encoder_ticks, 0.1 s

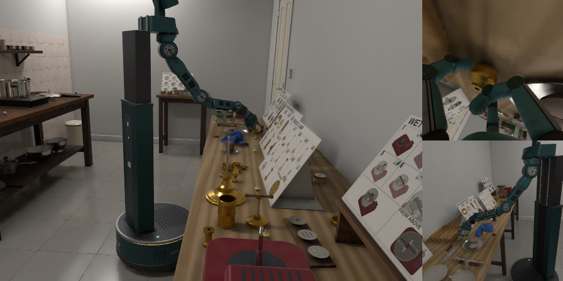R joints 17 31 51 -25 -28 -113, 674 -155 17, 50 15 -85, -52 84 -16, 57, tips 0 -44 146, -19 -11 99, -39 22 153. Torso joints 714. Base. Camera -789 -1757 535, 55 79 -26, 83 -56 4
2236,2401,2628,1766,1726,758,57,0,-44,146,-19,-11,99,-39,22,153,714,0,0,2048

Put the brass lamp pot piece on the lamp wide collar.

2235,2407,2606,1748,1739,779,56,0,-44,146,-19,-10,99,-38,22,153,714,0,0,2048
